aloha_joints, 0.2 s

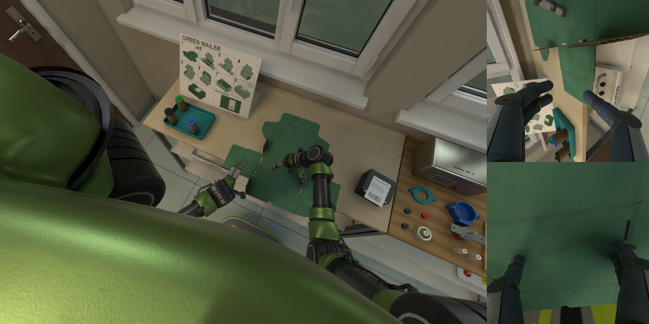R joints -18 5 81 40 -79 104, 454 -25 17, -8 -1 -100, 0 -100 1, 126, tips 0 -76 145, 12 75 146, -12 74 147. L joints -28 -38 120 -16 -72 28, 340 186 84, 83 6 -56, -56 16 -81, 45, tips 0 32 146, 12 -30 147, -12 -30 147. Torso joints 678. Base. Camera 82 26 909, 35 17 -92, 43 -90 0
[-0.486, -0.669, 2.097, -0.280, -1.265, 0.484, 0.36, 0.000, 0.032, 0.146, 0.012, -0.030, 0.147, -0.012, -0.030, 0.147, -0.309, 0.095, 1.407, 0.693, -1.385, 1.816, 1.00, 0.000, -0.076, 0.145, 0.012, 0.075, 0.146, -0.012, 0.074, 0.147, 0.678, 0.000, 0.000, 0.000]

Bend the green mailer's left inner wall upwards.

[-0.276, -0.662, 1.906, -0.286, -0.960, 0.312, 0.36, 0.000, 0.032, 0.145, 0.012, -0.030, 0.147, -0.012, -0.030, 0.147, -0.308, 0.094, 1.392, 0.698, -1.377, 1.810, 0.93, 0.000, -0.071, 0.147, 0.012, 0.063, 0.150, -0.012, 0.074, 0.147, 0.678, 0.000, 0.000, 0.000]
